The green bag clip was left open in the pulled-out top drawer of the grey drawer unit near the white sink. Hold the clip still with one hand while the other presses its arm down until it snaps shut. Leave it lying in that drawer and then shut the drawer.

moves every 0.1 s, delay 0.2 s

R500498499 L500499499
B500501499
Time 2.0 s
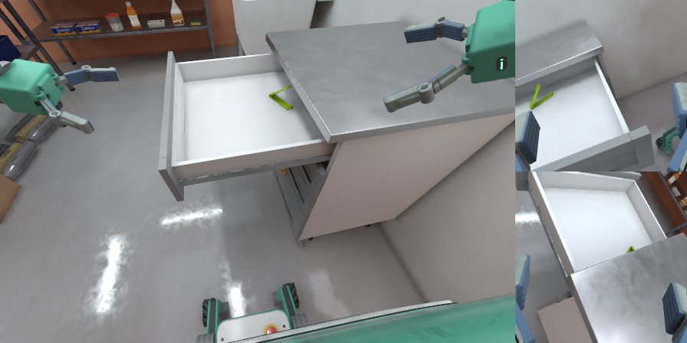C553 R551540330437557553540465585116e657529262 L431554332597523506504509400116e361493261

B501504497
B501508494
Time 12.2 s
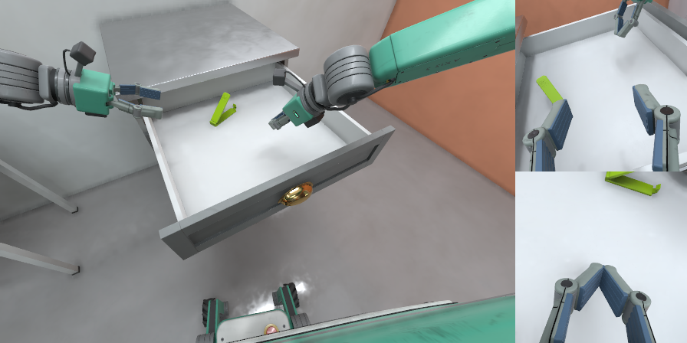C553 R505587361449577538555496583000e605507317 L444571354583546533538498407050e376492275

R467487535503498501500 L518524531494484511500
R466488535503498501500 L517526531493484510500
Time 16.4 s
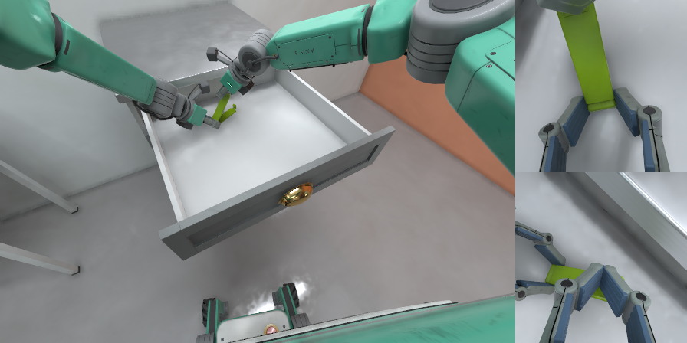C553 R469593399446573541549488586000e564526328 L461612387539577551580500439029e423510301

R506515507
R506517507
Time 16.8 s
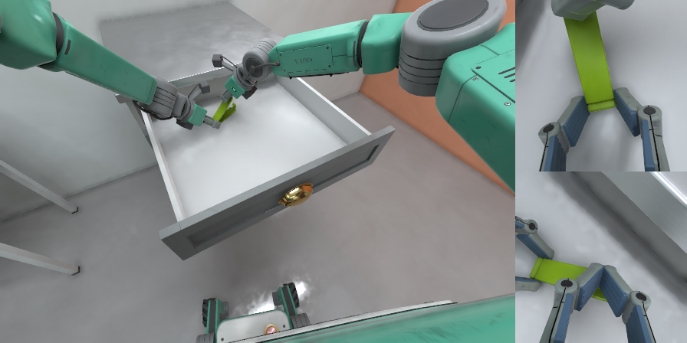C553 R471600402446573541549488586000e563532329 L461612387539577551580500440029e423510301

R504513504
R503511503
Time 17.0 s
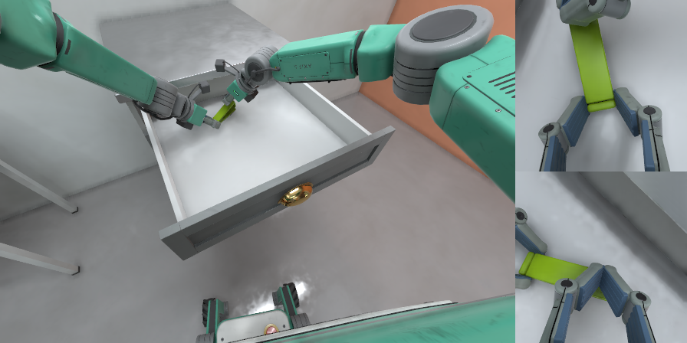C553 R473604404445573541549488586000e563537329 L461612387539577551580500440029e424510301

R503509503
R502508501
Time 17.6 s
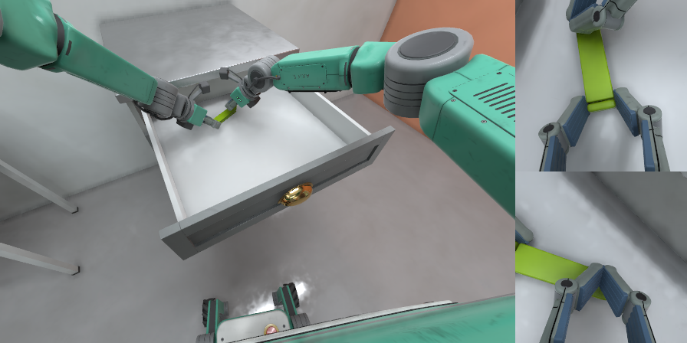C553 R474609406445573541549488586000e562541329 L461612388539577551580500440029e424510302

R501508499
hold
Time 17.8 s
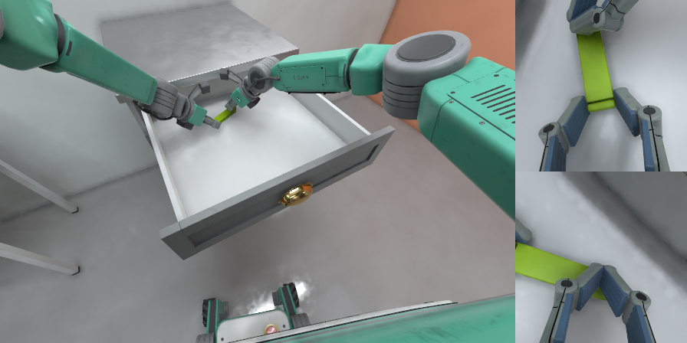C553 R474610407445572541549488586000e562543329 L461613388539577551580500440029e424511302

hold
L500499499500500500500
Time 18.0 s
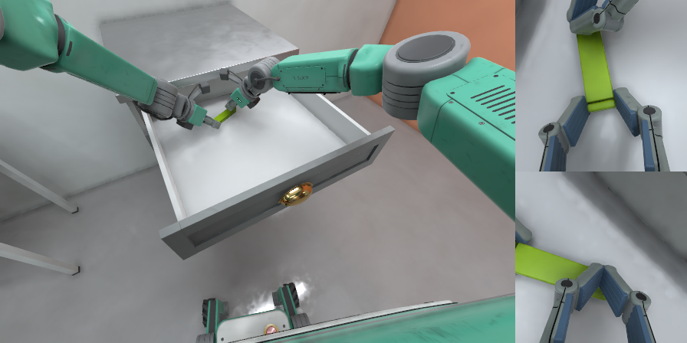C553 R474610407445572541549488586000e562543329 L461613388539577551580500440029e424511302

hold
hold
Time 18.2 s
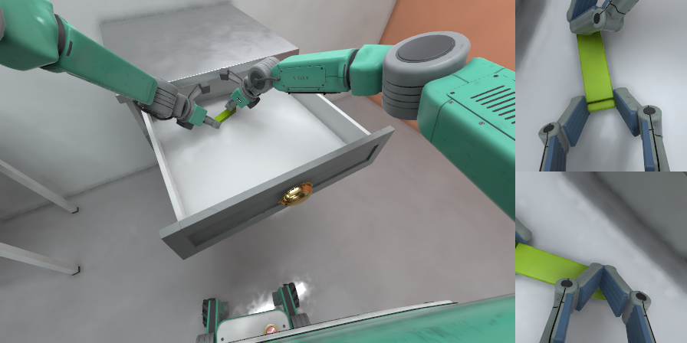C553 R474610407445572541549488586000e562543329 L461613388539577551580500440029e424511302

hold
hold
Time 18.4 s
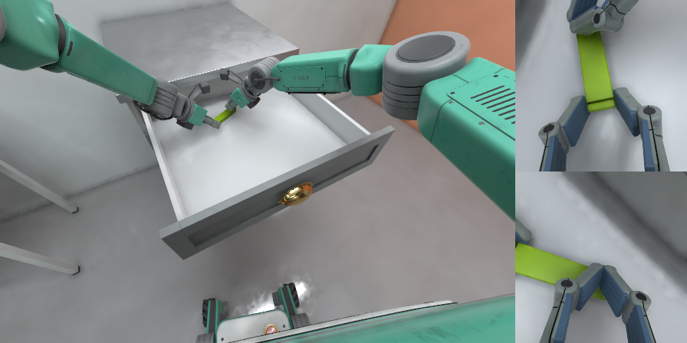C553 R474610407445572541549488586000e562543329 L461612388539577551580500440029e424511302

hold
hold
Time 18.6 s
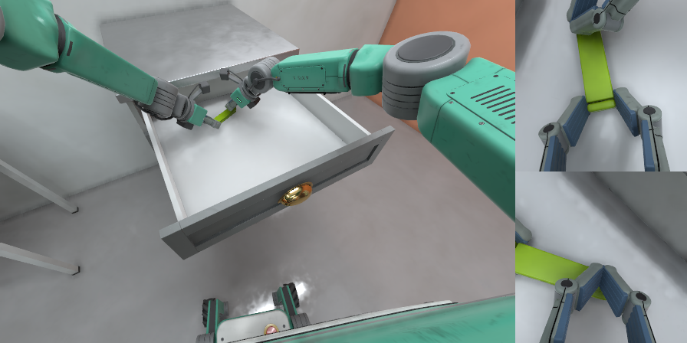C553 R474610407445572541549488586000e562543329 L461612388539577551580500440029e424511302

hold
R504498496 L500499500500500500521
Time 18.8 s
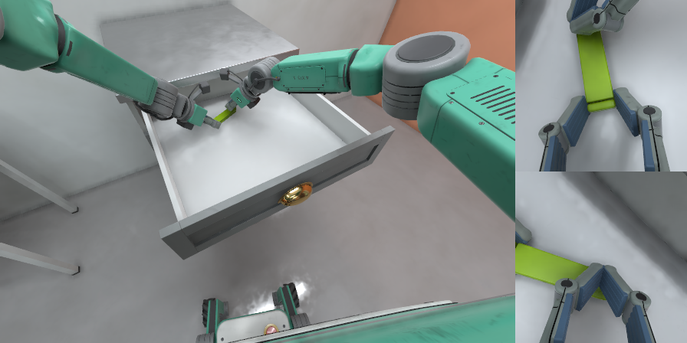C553 R474610407445572541549488586000e562543329 L461613388539577551580500440029e424511302

R509487493
R518477484499500499500
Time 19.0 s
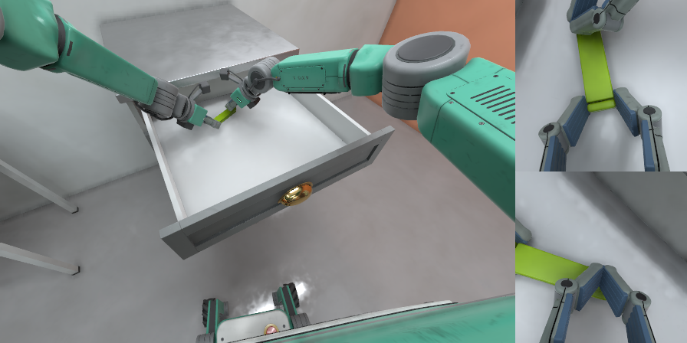C553 R474610407445572541549488586000e562543329 L461612388539577551580500440029e424511302

R526469476
R535475468499500500500
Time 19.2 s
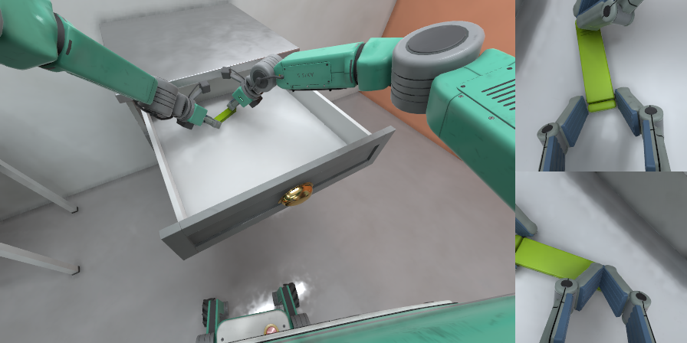C553 R476607405446573541549488586000e564540329 L461612388539577551580500440041e424510301

R540482465498500499500 L499498498
R542486463497501499500 L499495496
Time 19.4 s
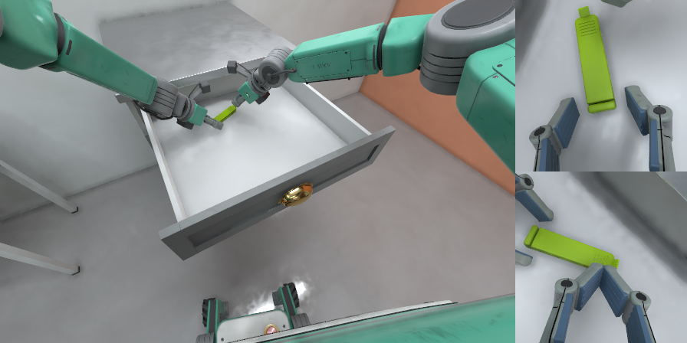C553 R484600397445573541549488586000e577527328 L461612388539577551580500440050e424510301

R541487463 L498490495500501500500
R541487462498500499500 L497485494
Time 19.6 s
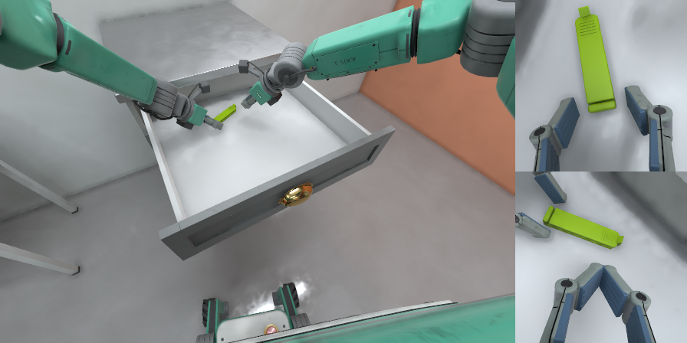C553 R491598392446574540549489586000e581523327 L461612387539577551580500440050e423510301

R541487462497500499500 L496482493
R541488462 L497479491
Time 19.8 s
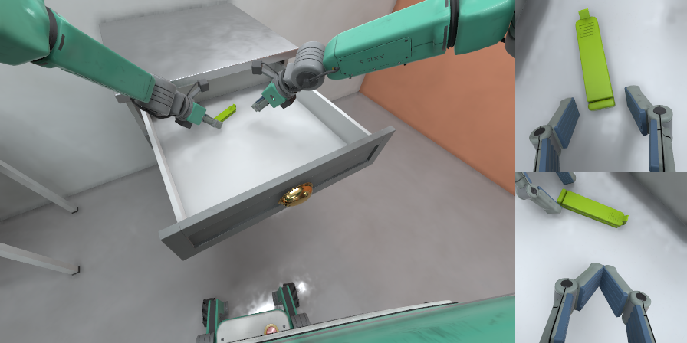C553 R500596385446574540550490586000e591517324 L460610387539577551579500439050e423509301

R541488463498500499500 L497477489
R541487463498500499500 L497474487
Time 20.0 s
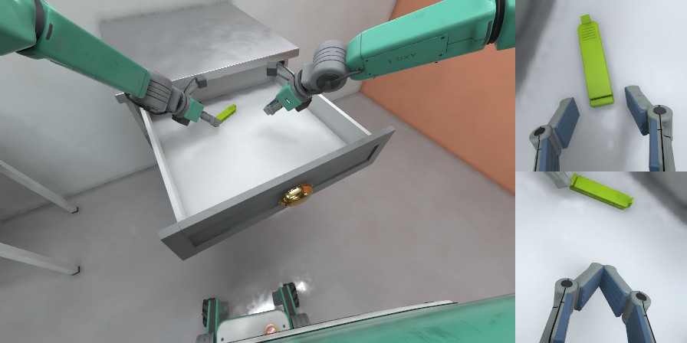C553 R510593375447575539550492586000e605512318 L459605385539577551579500439050e422503299

R540487463497500499500 L497474485
R540488463497500499500 L497474484500499500500
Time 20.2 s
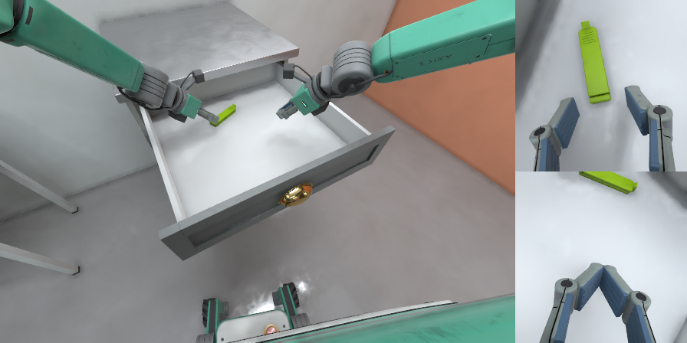C553 R517591370447576538550492586000e610511315 L459602383539577551579500439050e421501298

R540488463 L496475484
R541488463498501499500 L496475483
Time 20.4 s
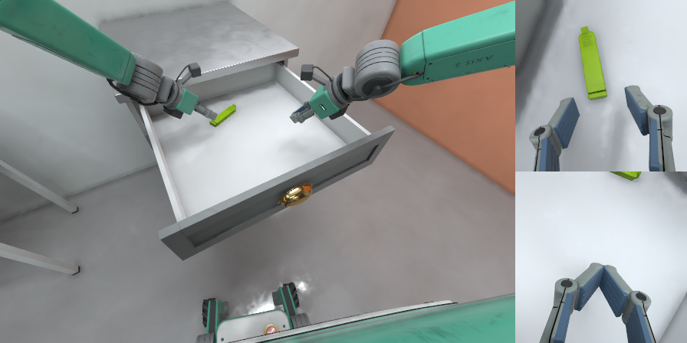C553 R528588361448577537551494586000e624509305 L458595380539577551580500440050e419493294

R541488463497501499500 L497475482
R541487464 L497475482499500500500
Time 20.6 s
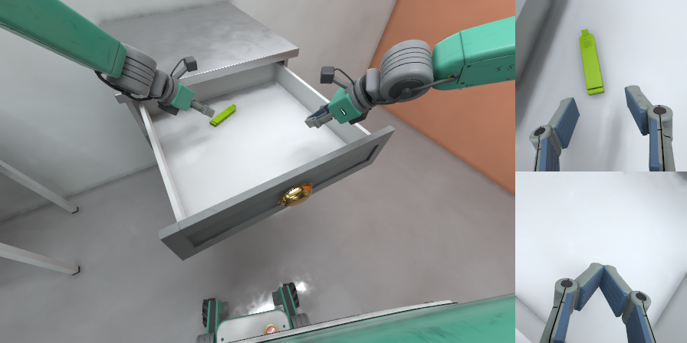C553 R536586353448577536551494586000e633510297 L458590376538577552580500440050e418488291

R541488464498500499500 L496476481
R541492464497500499500 L497477481
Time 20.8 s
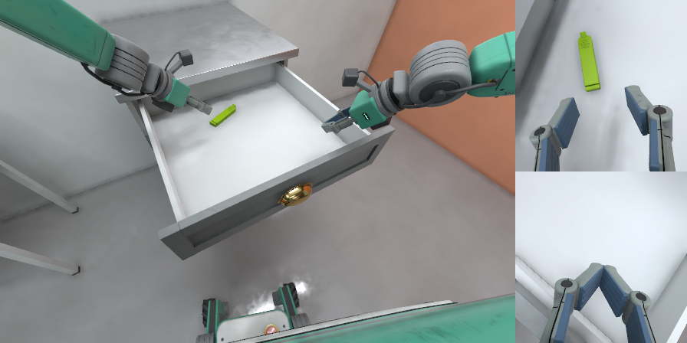C553 R543584348448578535552495586000e638511292 L457586374538577551580500440050e417485289

R539499464497500499500 L496477482
R534515469497500499500 L497478483500499501500
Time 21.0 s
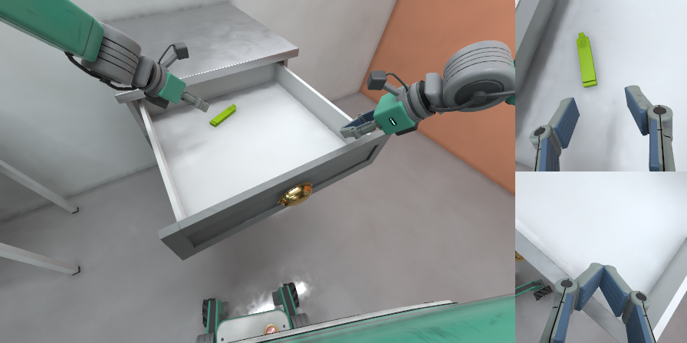C553 R554582339449579534552497585000e651520275 L456580369538577551580500440050e417478284

R528531476 L497480485
R517542487498500499500 L497483487499500500500
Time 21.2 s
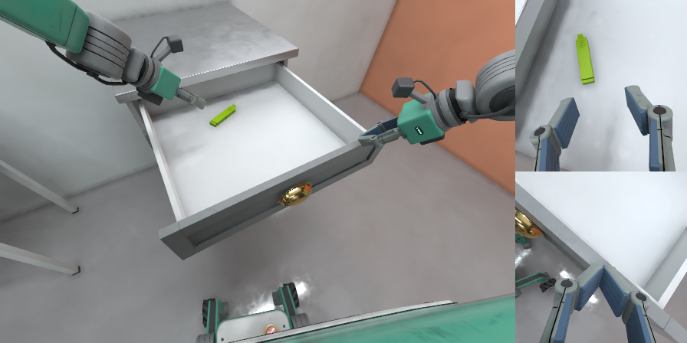C553 R560583334449579533552498585000e654526269 L456576367538577551580500440050e417475282

R506544496498501499500 L497486489
R500535500 L497490492
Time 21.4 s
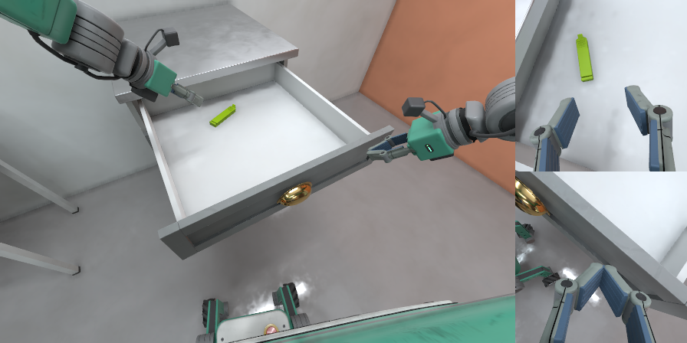C553 R565593330449580532552499585000e657540259 L455572363537577551581500441050e419470277

R498524500499500499500 L498492494
R499512500 L499495495
